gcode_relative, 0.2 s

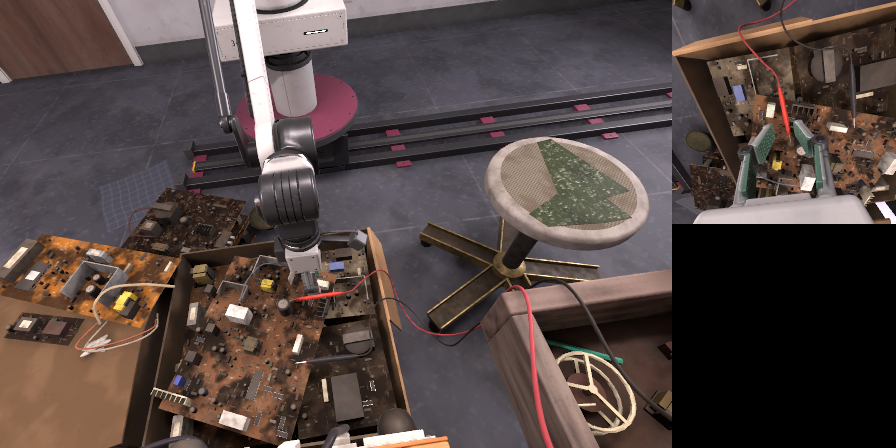R 848 5 403, 0 0 -100, 100 -4 0, 30. Base. Camera 1168 49 990, -61 3 -79, 13 99 -7

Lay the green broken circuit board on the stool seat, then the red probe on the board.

G91 G1 X1.9 Y-5.9 Z-9.9 A-0.2 B0.0 C0.2 S30.3
